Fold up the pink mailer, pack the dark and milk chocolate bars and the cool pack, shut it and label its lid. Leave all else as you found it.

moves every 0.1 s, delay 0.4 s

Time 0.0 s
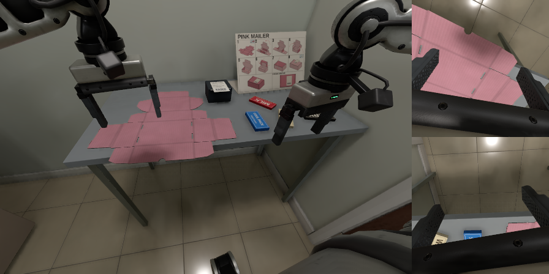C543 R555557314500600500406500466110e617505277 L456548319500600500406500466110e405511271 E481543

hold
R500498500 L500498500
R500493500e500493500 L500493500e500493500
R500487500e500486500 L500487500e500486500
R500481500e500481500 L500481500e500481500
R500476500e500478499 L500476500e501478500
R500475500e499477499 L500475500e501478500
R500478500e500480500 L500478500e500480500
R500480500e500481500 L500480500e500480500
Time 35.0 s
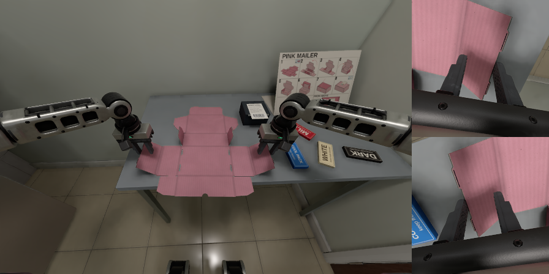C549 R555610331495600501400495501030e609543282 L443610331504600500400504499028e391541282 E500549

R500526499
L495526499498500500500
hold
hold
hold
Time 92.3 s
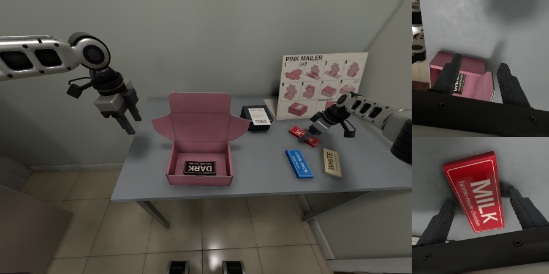C549 R615624362486598517422500438078e599546289 L443579332507600499502500600050e389515280 E500549

R500500500500500500497
R500500500500500500497
R500500500500500500497
R500500500500500500497
R500500500500500500497
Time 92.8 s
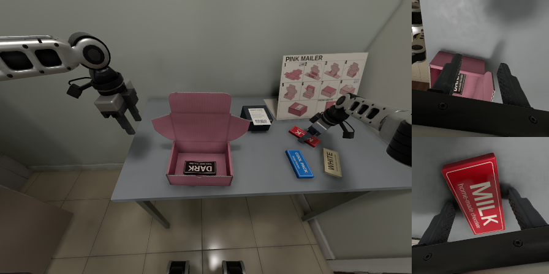C549 R615625362486597518422500438074e599546289 L443579332507600499502500600050e389515280 E500549

R500500500500500500497
R500500500500500500497
R500500500500500500497
R500500500500500500497
R500500500500500500497
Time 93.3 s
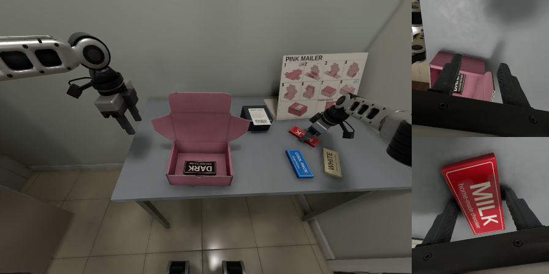C549 R615625362486597518422500438065e599546289 L443579332507600499502500600050e389515280 E500549

R500500500500500500497
R500500500500500500497
R500500500500500500497
R500500500500500500497
R500500500500500500497
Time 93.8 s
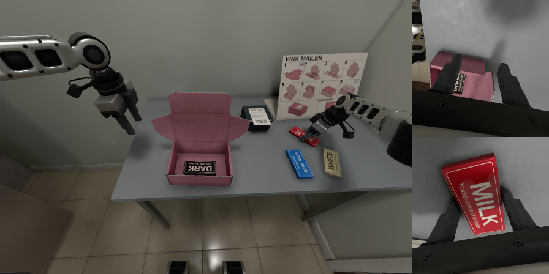C549 R615625362486597518422500438059e599546289 L443579332507600499502500600050e389515280 E500549

hold
R500499500
R500487500
R500474500
R501478500
hold
R500499500
hold
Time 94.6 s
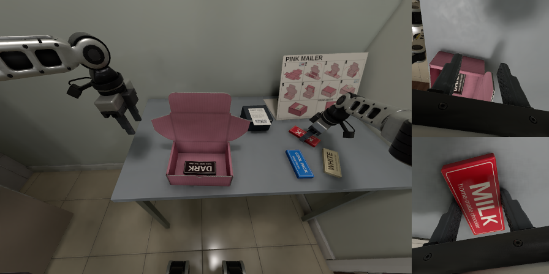C549 R615621362486597518422500438055e603542287 L443579332507600499502500600050e389515280 E500549

R500499500
R500497500
R497481499500497500500e510485495
R493462496500494500500e518473489
R480463487500491500500
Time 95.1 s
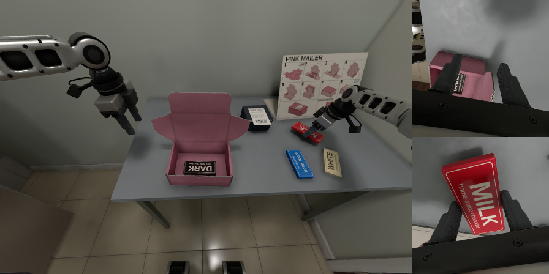C549 R615617362486598517422500438055e604541286 L443579332507600499502500600050e389515280 E500549

R466477478500489500500
R459488473500488500500
R456491472500487501500
R455493471499487501500
R455493471499487500500
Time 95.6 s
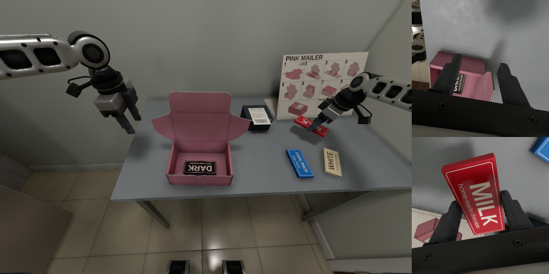C549 R607603357485598516430501428055e614531278 L443578332507600499502500600050e389515280 E500549

R456493469500488500500e508492489
R459493466500488501500
R467495459500487501500
R475497454499487500500
R474497456499488500500
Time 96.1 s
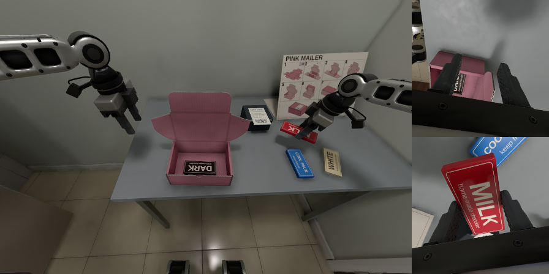C549 R586599343482598512447501415055e620527270 L443578332507600499502500600050e389515280 E500549

R467497462500487501500
R458499476500487501500
R450500491499488500500e485498531
R446500499499488500500e478497541
R446500501500487500500e473498541
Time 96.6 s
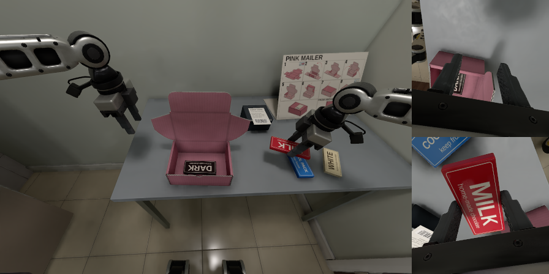C549 R569597321479598508468501405055e624526261 L443578332507600499502500600050e389515280 E500549

R447500501500488500500e470500540
R447499501500490501500e466500538
R447499502500494501500e462500536
R447500503e461502533
R447500504e458502530
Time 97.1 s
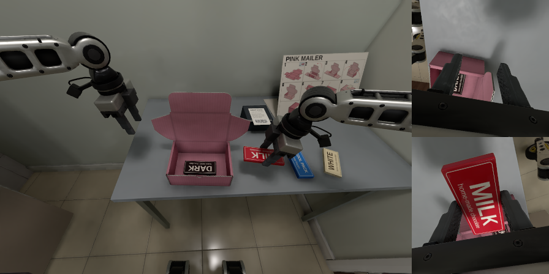C549 R542597316478598502491500400055e612526281 L443578332507600499502500600050e389515280 E500549

R447500505e456501527
R447500506
R448502506
R465516504
R487533502
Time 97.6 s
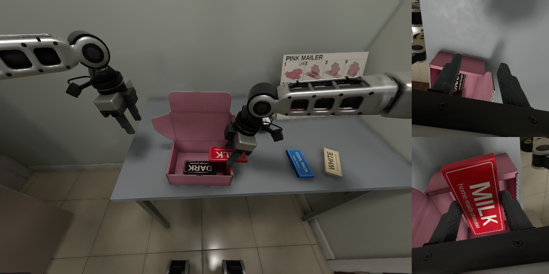C549 R513597317478597500498500400055e589526298 L443578332507600499502500600050e389515280 E500549

R500544501
R502545500e494522499
R501534499
R500520500
R501510501
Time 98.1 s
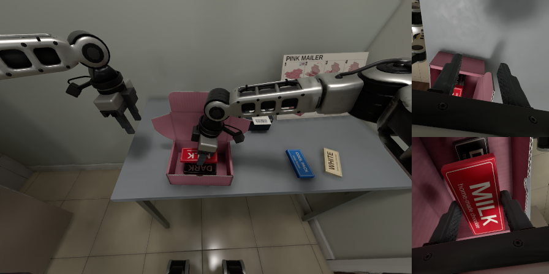C549 R495609320477597501498500400055e574534303 L443578332507600499502500600050e389515280 E500549

R500505500500500500517
R500501500
hold
hold
hold
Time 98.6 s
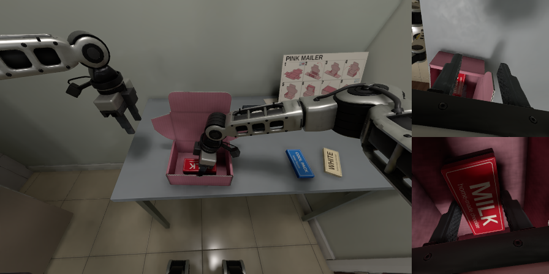C549 R495620320477597501498500400055e572540303 L443578332507600499502500600050e389515280 E500549

hold
R500477500
R501455500
R504446500e510468501
R511451498
R527467497499502499500
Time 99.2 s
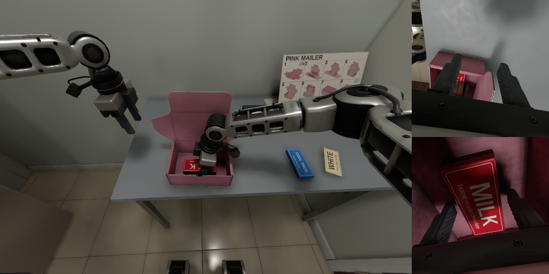C549 R495617319477597501498500400072e573538303 L443578332507600499502500600050e389515280 E500549

R544485494499506499500
R552496493498514499500
R554499494497521498509e542494476
R553501495497524497500e539494474
R553501496497524496500e537495472
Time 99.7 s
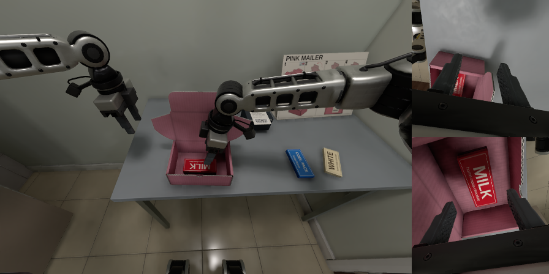C549 R506596318478598501494500400072e586526300 L443578332507600499502500600050e390515280 E500549

R554501497497524496500e534498470
R554502499497525497500e530499469
R553503500497525497500e528499468
R553502501497524497500
R553505503497524497500
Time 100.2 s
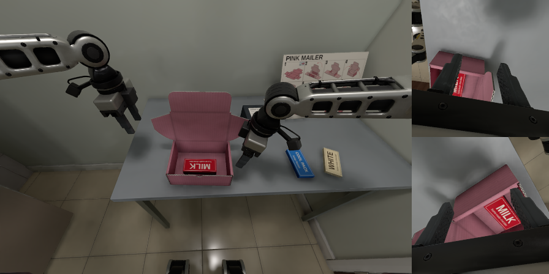C549 R535596316484599505453497412081e608524285 L443578332507600500502500600050e389515280 E500549

R553509506496524497500
R551513511496524497500
R549515514497524497500
R548517515497525496500
R547518515497524496500e502501498
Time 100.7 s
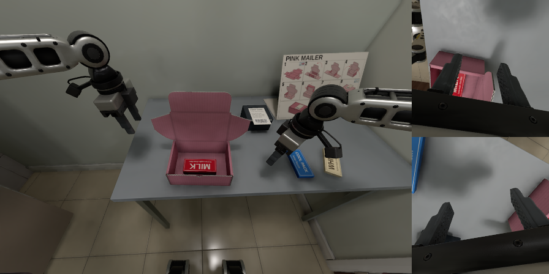C549 R567599318492600504416495447081e621525268 L443578332507600499502500600050e389515280 E500549

R540526512498524497500
R529531510498523497500
R516522505498514498500
hold
R500500500
